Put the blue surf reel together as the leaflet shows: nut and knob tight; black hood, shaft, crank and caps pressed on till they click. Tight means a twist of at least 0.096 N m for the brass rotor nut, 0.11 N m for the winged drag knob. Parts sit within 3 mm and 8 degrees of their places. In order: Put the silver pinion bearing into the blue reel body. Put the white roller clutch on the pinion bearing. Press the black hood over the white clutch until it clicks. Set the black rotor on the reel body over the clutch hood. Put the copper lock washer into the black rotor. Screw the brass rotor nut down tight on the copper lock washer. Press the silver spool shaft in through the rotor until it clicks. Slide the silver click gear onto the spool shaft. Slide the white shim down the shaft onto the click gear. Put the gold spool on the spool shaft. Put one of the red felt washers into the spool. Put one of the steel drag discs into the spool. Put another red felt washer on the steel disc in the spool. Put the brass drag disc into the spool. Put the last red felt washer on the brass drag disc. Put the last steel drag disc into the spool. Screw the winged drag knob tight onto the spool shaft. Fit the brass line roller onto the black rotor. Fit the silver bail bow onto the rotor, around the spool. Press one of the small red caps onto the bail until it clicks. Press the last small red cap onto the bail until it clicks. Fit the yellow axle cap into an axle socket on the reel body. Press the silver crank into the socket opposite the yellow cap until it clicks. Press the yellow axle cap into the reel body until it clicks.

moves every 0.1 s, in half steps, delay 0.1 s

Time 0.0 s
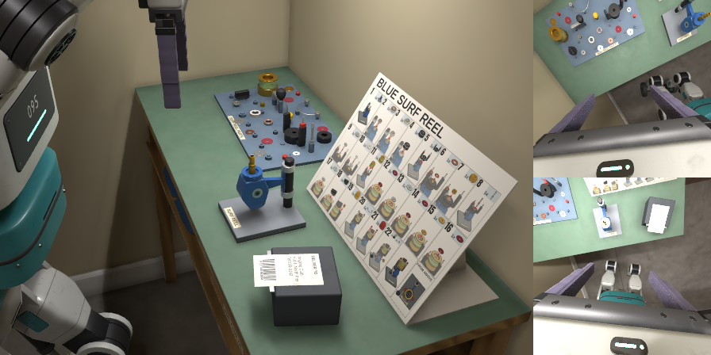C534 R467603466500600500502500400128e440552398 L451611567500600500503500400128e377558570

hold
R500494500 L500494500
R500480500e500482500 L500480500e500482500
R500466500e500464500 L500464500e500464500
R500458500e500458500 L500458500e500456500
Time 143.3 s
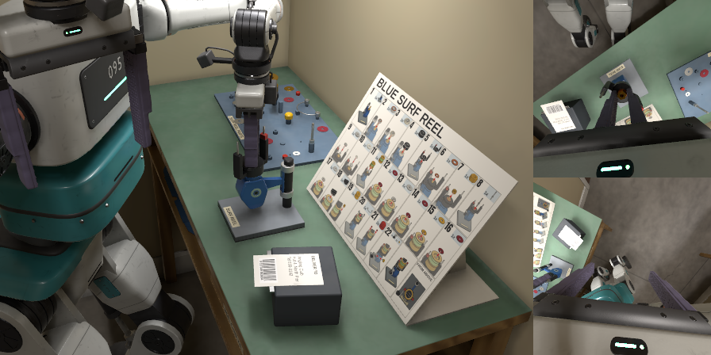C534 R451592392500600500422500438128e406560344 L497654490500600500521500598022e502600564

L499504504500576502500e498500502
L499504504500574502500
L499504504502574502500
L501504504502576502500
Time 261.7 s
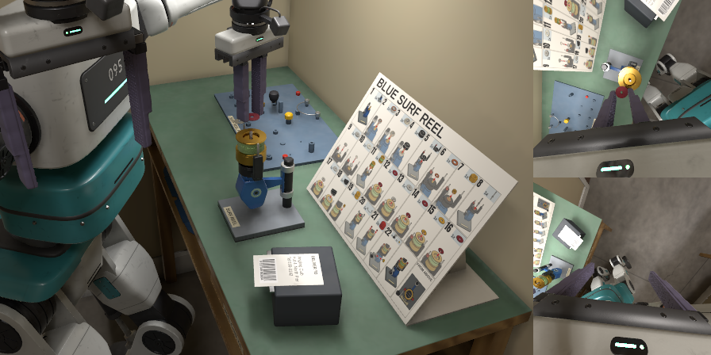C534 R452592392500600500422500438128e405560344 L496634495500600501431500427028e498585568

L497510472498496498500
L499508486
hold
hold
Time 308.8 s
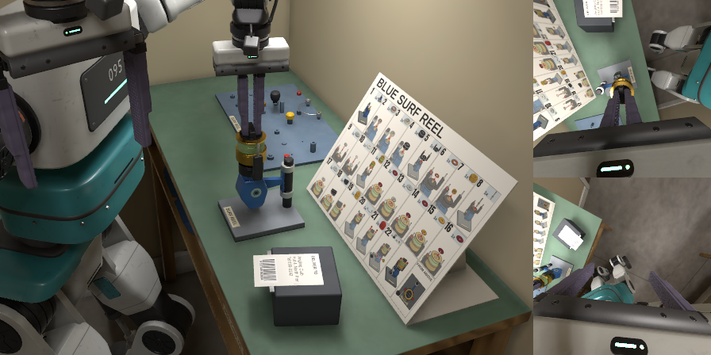C534 R451592392500600500422500438128e405560344 L497638490500600500402500482012e497577565

hold
hold
L502500500500508500500
L502500500500544500500
L502500500500582500500
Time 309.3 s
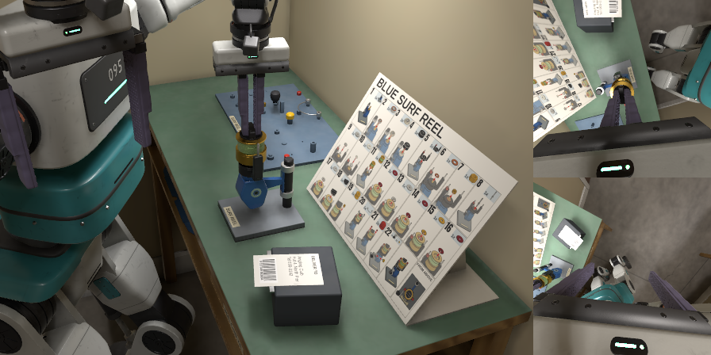C534 R451592392500600500422500438128e405560344 L497638490500600500401500485012e497577565

L502500500500598500500
L502500500500600500500e504510499
L502500500500602500500
L502500500500602500500
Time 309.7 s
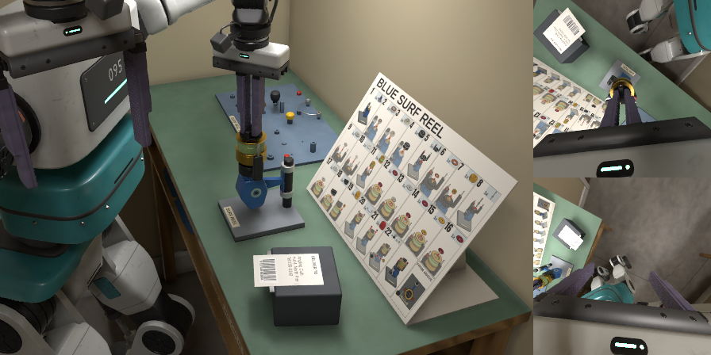C534 R451591392500600500422500438128e405560344 L497638490500600500420500560012e499581564

L502500500500602500500
L500500500500600500500
L502500500500600500500e504510497
L502500500500602500500
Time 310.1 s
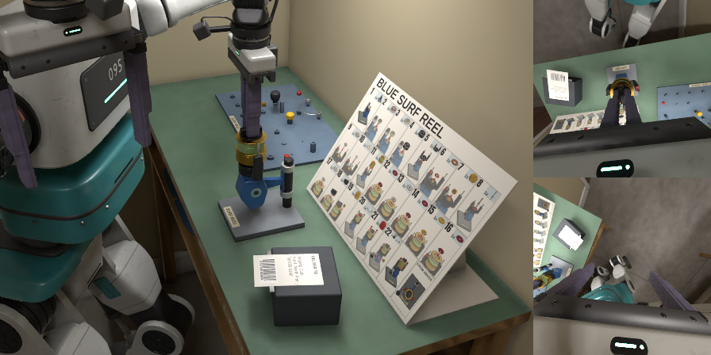C534 R452592392500600500422500438128e405560344 L497638490500600500486500599012e500585564

L500500500500602500500
L500500500500602500500
L502500500500602500500e503510495
L502500500500600500500
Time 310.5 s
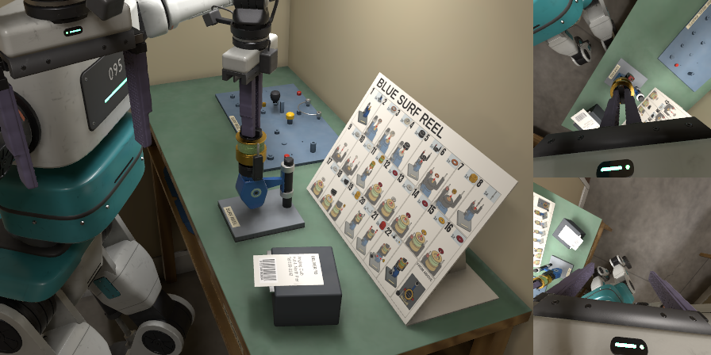C534 R452592392500600500422500438128e405560344 L497638490500600500552500585012e501588563

L502500500500600498500
L502500500500594498540
L502500500500558500500
hold
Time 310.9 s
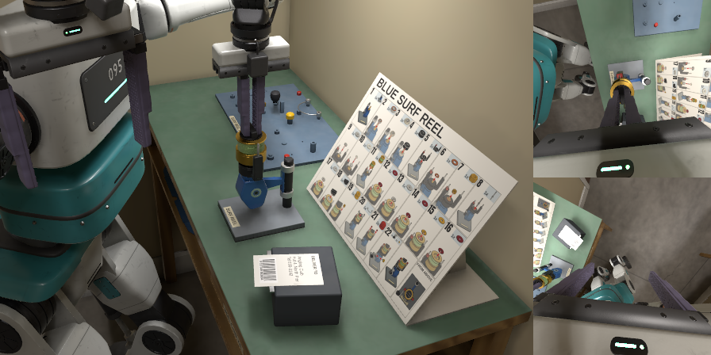C534 R451592392500600500422500438128e405560344 L497638490500600500598500521012e502592562

L500500500500502498500
hold
hold
L500500500500492500500
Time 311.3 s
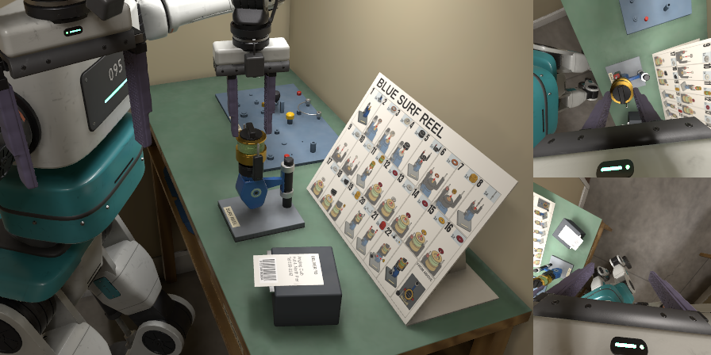C534 R452592392500600500422500438128e405560344 L497638490500600500598500518052e502592562

L500500500500456500500e497488505
L500500500500418500500
L500500500500402502500
L500500500500400502500
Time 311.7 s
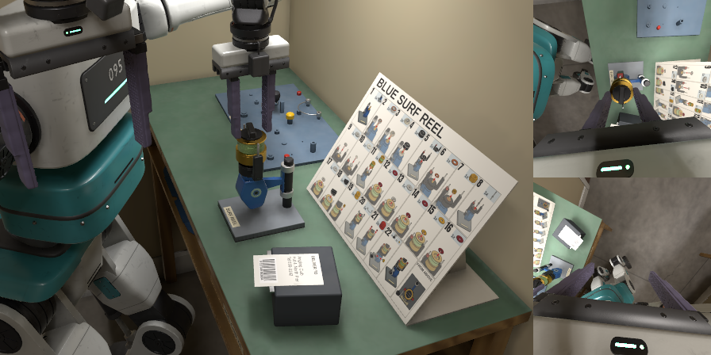C534 R451592392500600500422500438128e405560344 L497638490500600500582500557052e501590563

L500500500500400500500e495482505
L500500500500398498500
L500500500500398500500
L500500500500398500500e495482505
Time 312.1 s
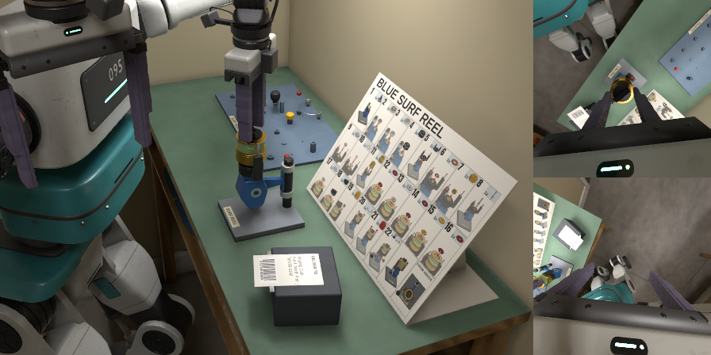C534 R451592392500600500422500438128e405560344 L497638490500600500518500598052e501586563

L500500500500398500500
L498500500500400500500
L500500500500400500500e494484503
L500500500500398500500
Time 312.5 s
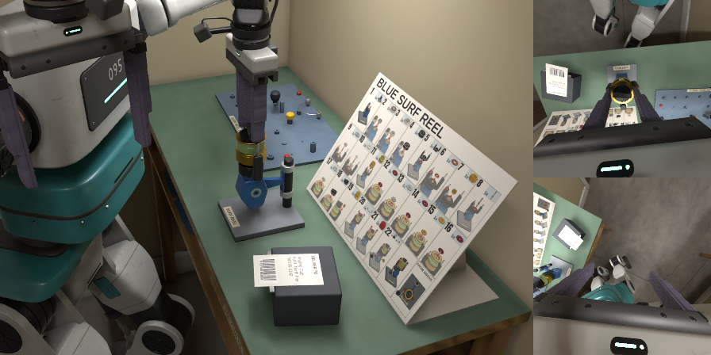C534 R451592392500600500422500438128e405560344 L497638490500600500451500587052e500584564

L500500500500398500500
L500500500500400500500e493480505
L500500500500400500500
L500498500500406500500
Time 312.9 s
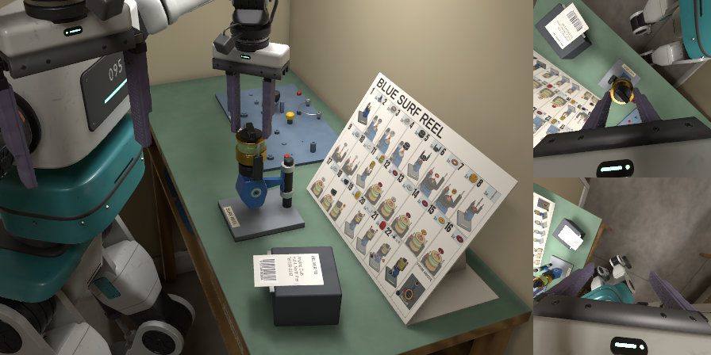C534 R452592392500600500422500438128e405560344 L497638490500600500404500527052e498579565

L500500500500442500500
hold
hold
L500498500500500500460
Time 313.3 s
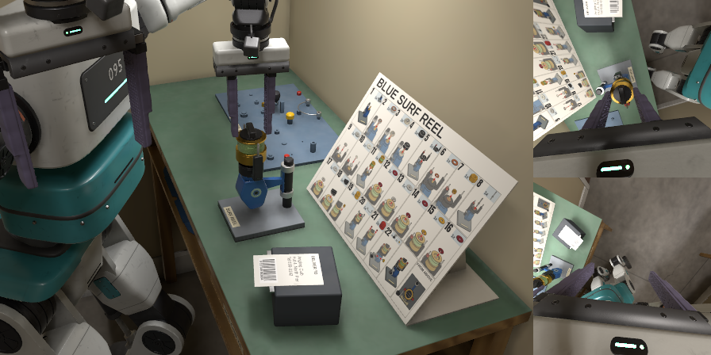C534 R452592392500600500422500438128e405560344 L497638490500600500402500483052e498578565

L500500500500500500460
L500500500500500500460
hold
L500500500500500500463
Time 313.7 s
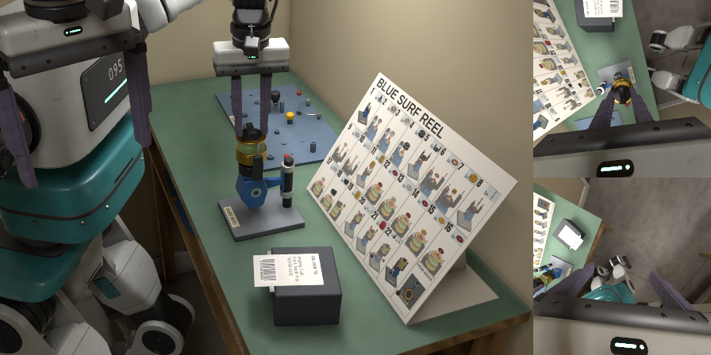C534 R452592392500600500422500438128e405560344 L497638490500600500402500482015e498578565

hold
hold
hold
hold
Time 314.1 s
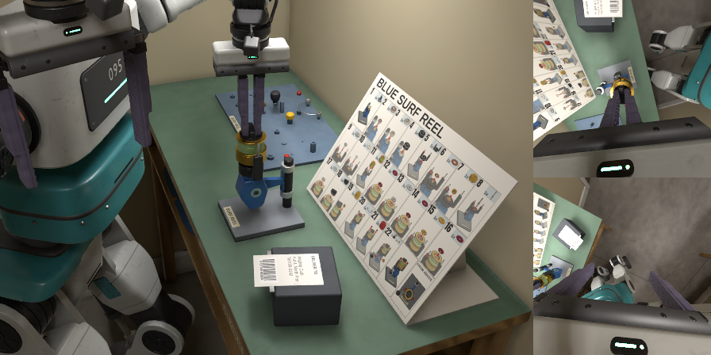C534 R451592392500600500422500438128e405560344 L497638490500600500402500482012e498578565

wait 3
L502500500500544500500
L502500500500588500500e504512501
L502500500500600500500
L502500500500600500500
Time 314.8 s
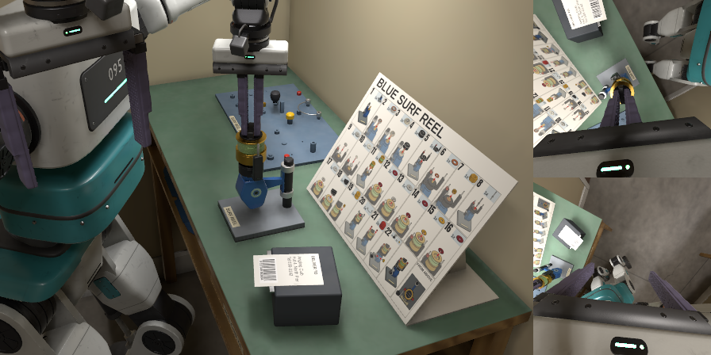C534 R451591392500600500422500438128e405560344 L497638490500600500401500516012e498579565

L502500500500602500500e504514499
L502500500500602500500
L502500500500600500500
L502500500500600500500
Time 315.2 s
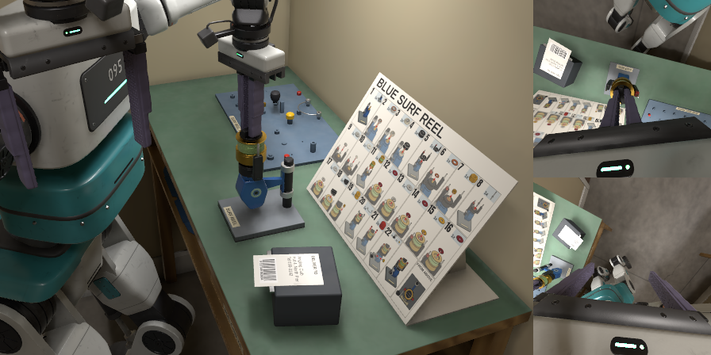C534 R451592392500600500422500438128e405560344 L497638490500600500441500581012e499583564

L502500500500602500500e504512499
L502500500500602500500
L502500500500602500500
L502500500500602500500
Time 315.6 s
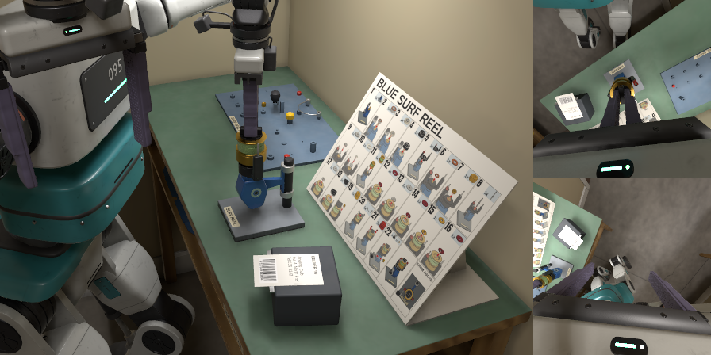C534 R451591392500600500422500438128e405560344 L497638490500600500525500597012e501588563

L502500500500600500500e504512497
L502500500500600500500
L502500500500602500500
L502500500500596500540e503510495
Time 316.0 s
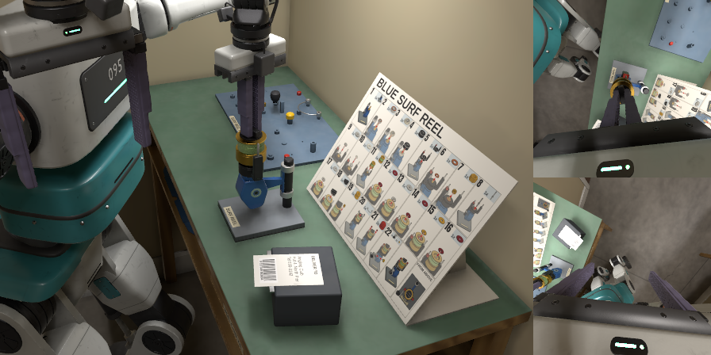C534 R451592392500600500422500438128e405560344 L497638490500600500586500551012e502591562

L502500500500560500500
hold
hold
L500500500
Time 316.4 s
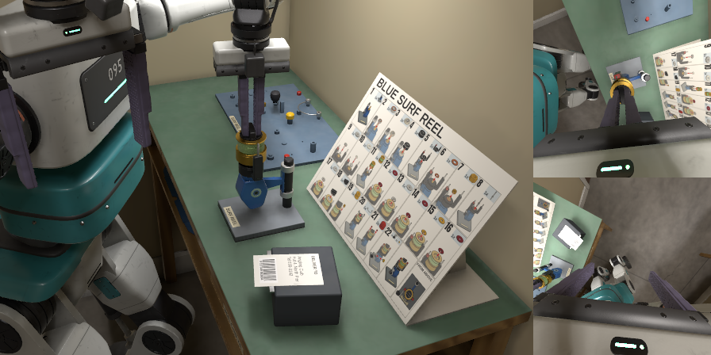C534 R451592392500600500422500438128e405560344 L497638490500600500598500518016e502591562

hold
L498500500500494500500
L500500500500456500500
L500500500500418500500
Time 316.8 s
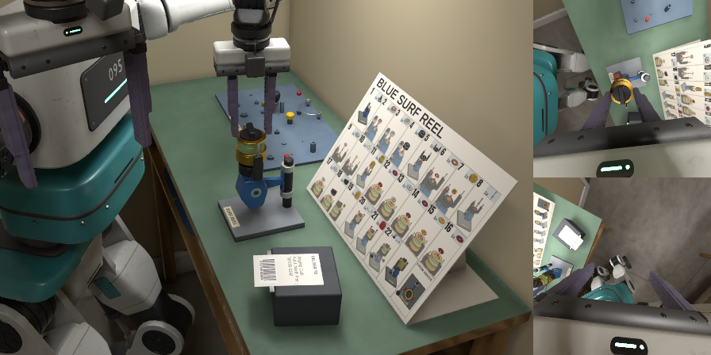C534 R452592392500600500422500438128e405560344 L497638490500600500597500524052e502591562

L500500500500402500500
L500500500500400500500e495482505
L500500500500398500500
L500500500500398500500
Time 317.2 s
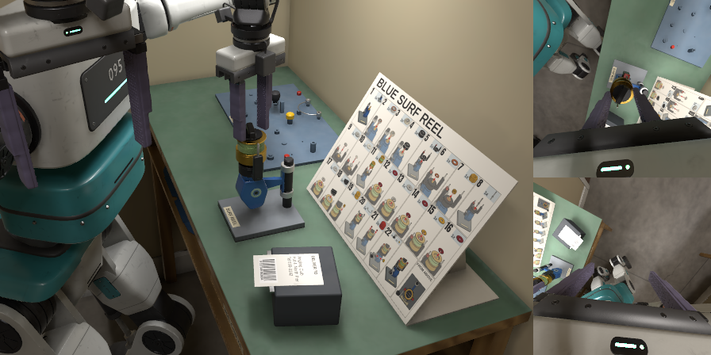C534 R452592392500600500422500438128e405560344 L497638490500600500562500578052e501589563

L500500500500400500500e494482503
L500500500500400500500
L500500500500398500500
L500500500500398500500
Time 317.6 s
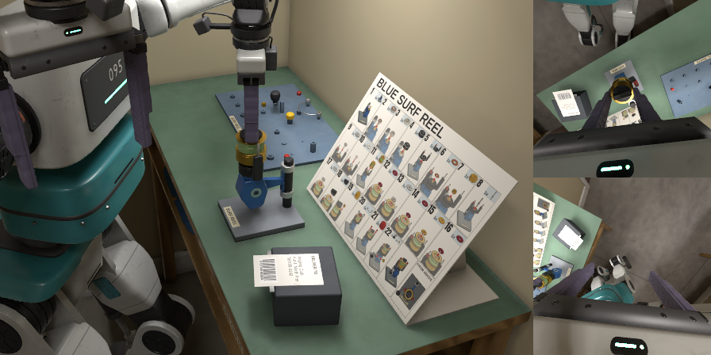C534 R451592392500600500422500438128e405560344 L497638490500600500479500598052e500585564

L500500500500398500500e494480503
L500500500500398500500
L500500500500400500500
L500500500500400500500
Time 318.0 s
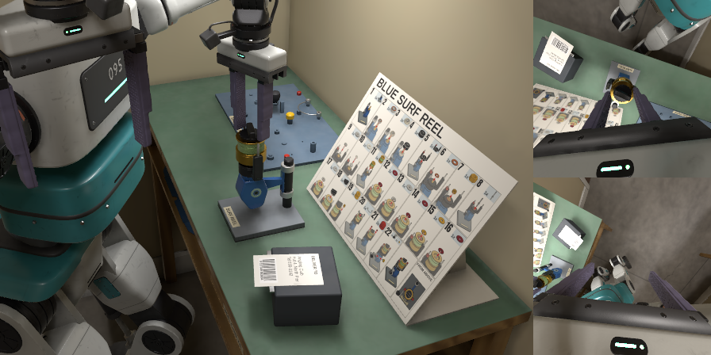C534 R451592392500600500422500438128e405560344 L497638490500600500416500554052e499581564

L500500500500398500500e493480503
L500498500500406500500
L500498500500444500500
L500500500500482500500
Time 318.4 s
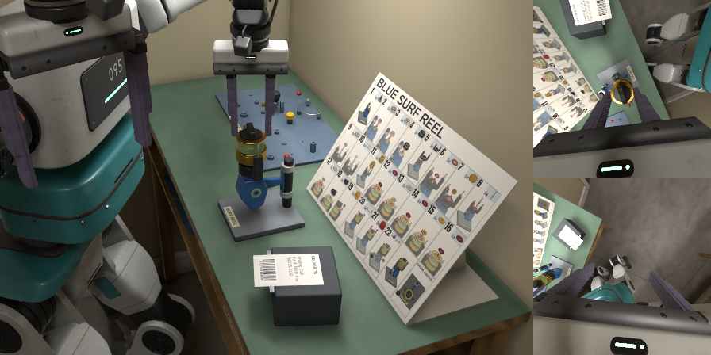C534 R451592392500600500422500438128e405560344 L497638490500600500401500486052e498578565

hold
L500500500500500500460
L500500500500500500460
L500500500500500500460
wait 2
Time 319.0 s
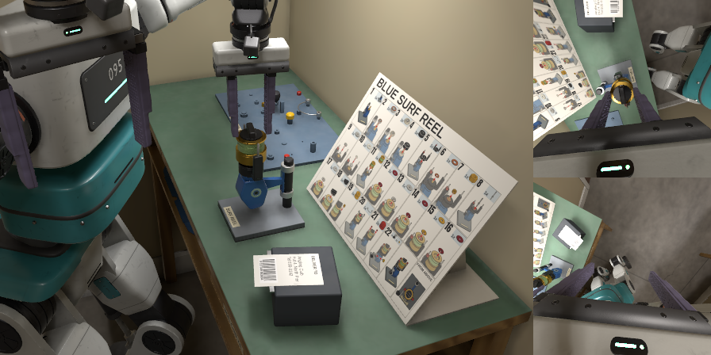C534 R452592392500600500422500438128e405560344 L497638490500600500402500482045e498578565

L500500500500500500466
hold
hold
hold
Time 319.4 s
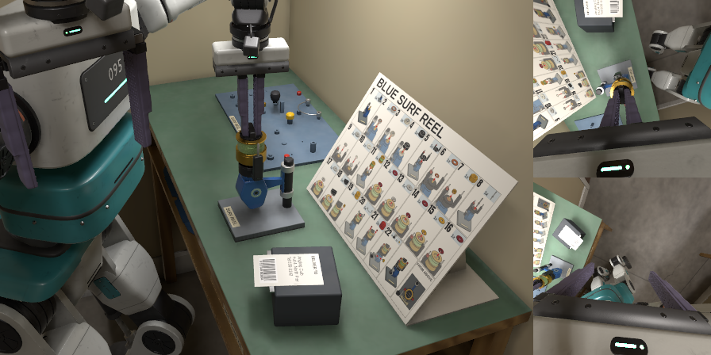C534 R451592392500600500422500438128e405560344 L497638490500600500402500482012e498578565

hold
L502500500500504500500
L502500500500526500500
L502500500500548500500
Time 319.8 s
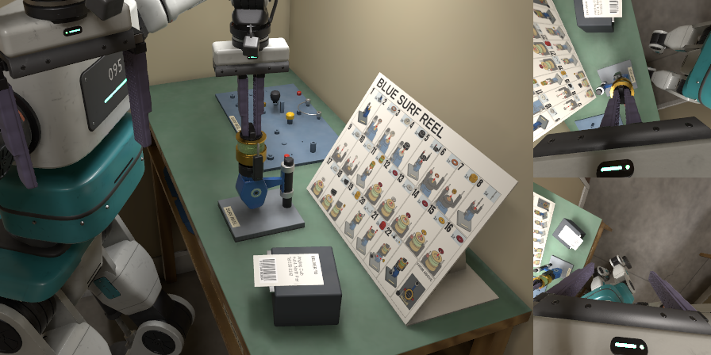C534 R451592392500600500422500438128e405560344 L497638490500600500401500490012e498578565

L500500500500556500500
L500500500500556500500e502506500
L500500500500498500500
hold
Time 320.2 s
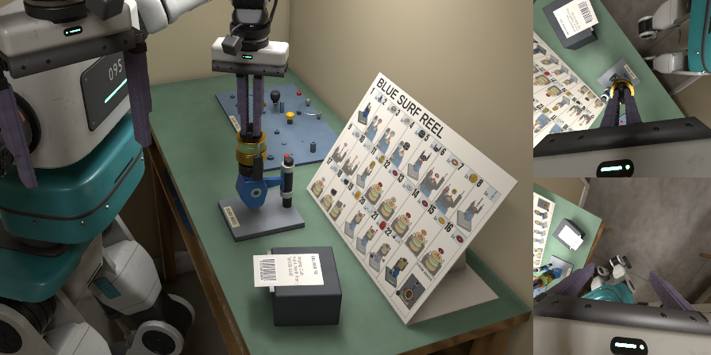C534 R452591392500600500422500438128e405560344 L497638490500600500401500514012e498579565

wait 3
L500500500500496500510
L500500500500498500508
L500500500500498500500
hold
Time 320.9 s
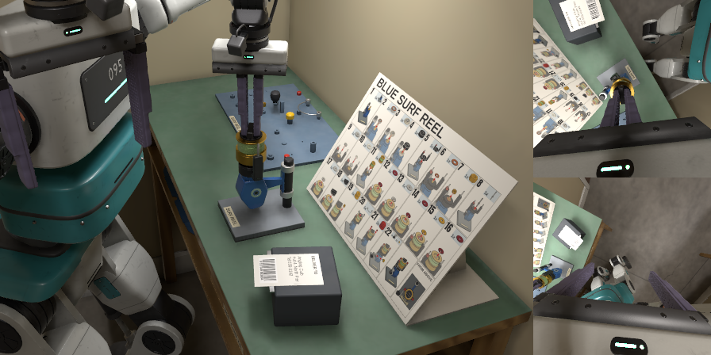C534 R452592392500600500422500438128e405560344 L497638490500600500400500510012e498579565

hold
L501488504500496500500
L500472512500494500500
L502472532500488500500
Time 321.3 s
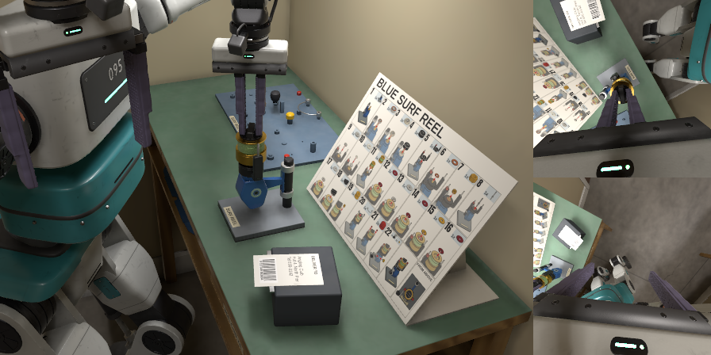C534 R452592392500600500422500438128e405560344 L497636491500600500400500507020e497578566

L503482556500480500500
L505494578500474500500
L504504595500470500500
L505510601500466502500
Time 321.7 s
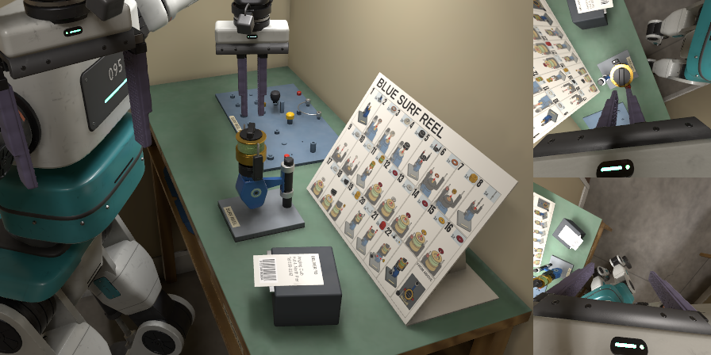C534 R452592392500600500422500438128e405560344 L498633502501600500400501493020e491580576

L505512601502466502500
L505514601502466500500
L505518601502466500503
L505520601502468502500
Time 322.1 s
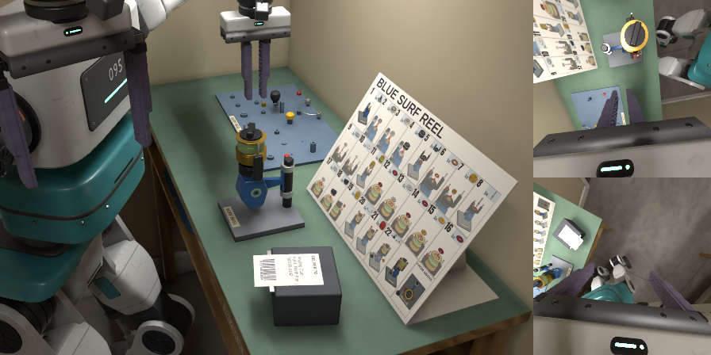C534 R452592392500600500422500438128e405560344 L499636527501600499407500464020e469591597

L505522601502468500500
L505522601502466500500
L507522598502466500503
L507524598502466500500
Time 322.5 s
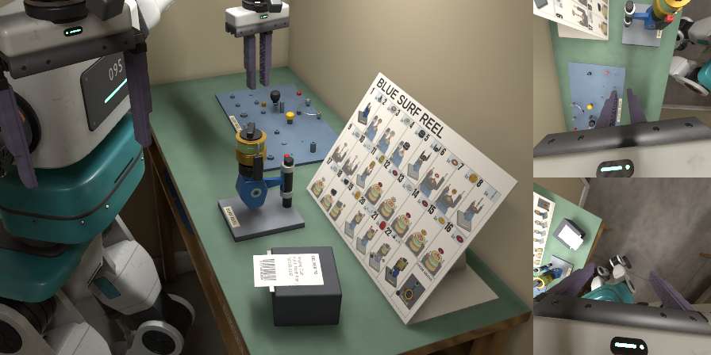C534 R451592392500600500422500438128e405560344 L500641550500600499419500442023e451598604

Re500500500 L505528599502466500500e435528513
L505530599502466500500
L507530598502466500500
L506532597502466500500
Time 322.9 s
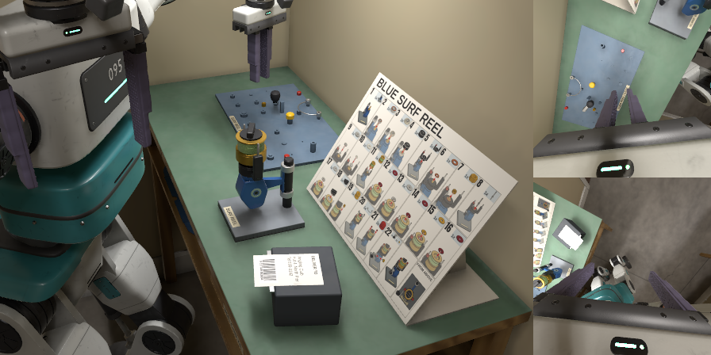C534 R451592392500600500422500438128e405560344 L501646569500600499434500424023e440603606

L508534596502468500500
L508538594502468500500
L506544593502466500500e477512498
L507550588502466500500
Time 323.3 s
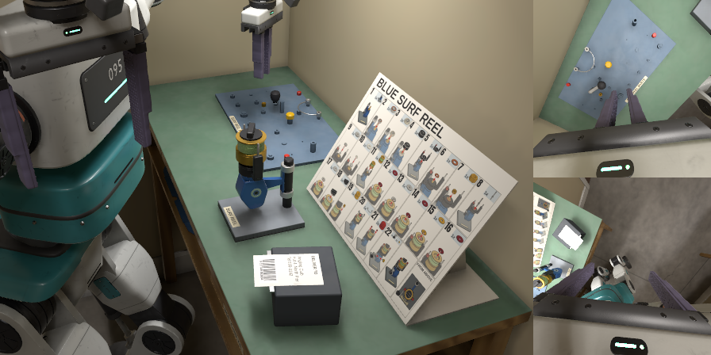C534 R452592392500600500422500438128e405560344 L502654591500600499456499410023e431604606

L508556584502466498500
L505566570502468500500
L506574550502470500500
L505570527502480498500
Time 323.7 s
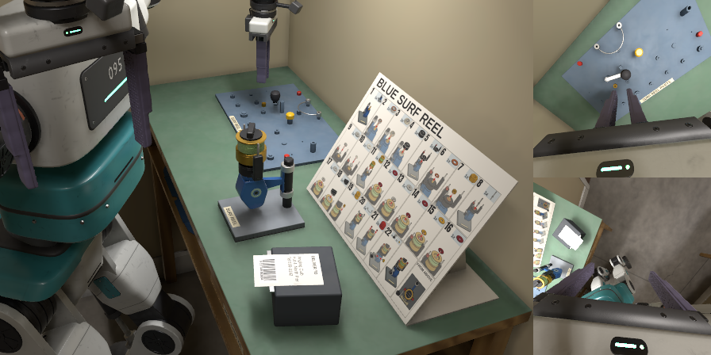C534 R451592392500600500422500438128e405560344 L503669610499600499484499401023e429605606

L504560509502490498500
L502546500e502508500
L502530498e502510500
L502514500e500502500
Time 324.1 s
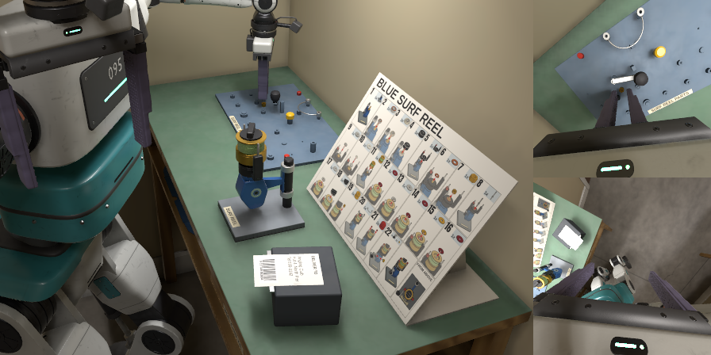C534 R452592392500600500422500438128e405560344 L504681613499600500491500400023e430605606

L502504500
hold
hold
L500500500
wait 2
L506510501500502500500
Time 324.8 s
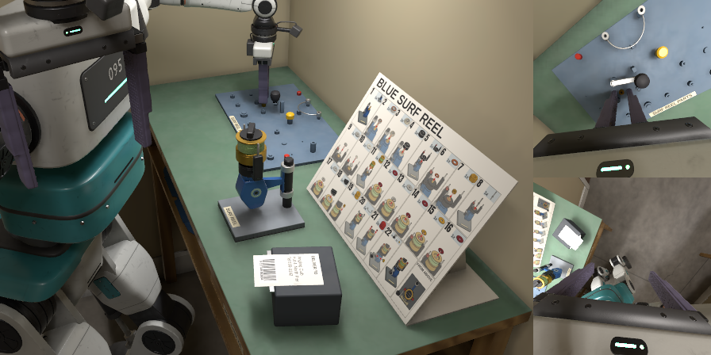C534 R452592392500600500422500438128e405560344 L504683613500600500491500400023e430605606

L511518502
L509520502500502500500
L502518500
hold
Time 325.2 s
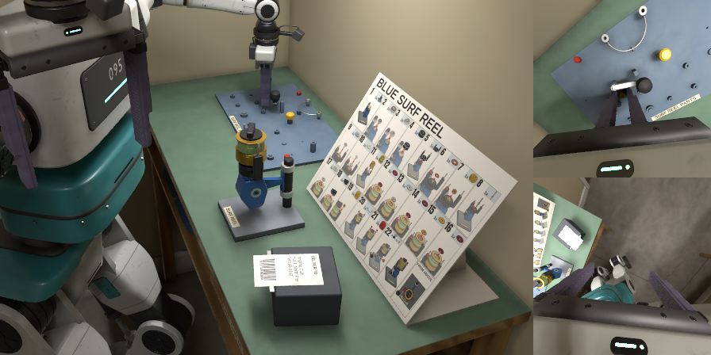C534 R452592392500600500422500438128e405560344 L505686613500600500489500401023e432605606

L502502500
hold
L500500500500500500477
hold
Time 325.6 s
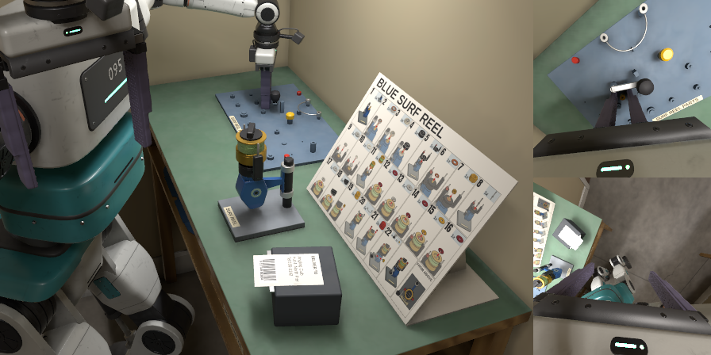C534 R452592392500600500422500438128e405560344 L506687613500600500489500401023e432605606

hold
hold
hold
hold
L500486498500502500500
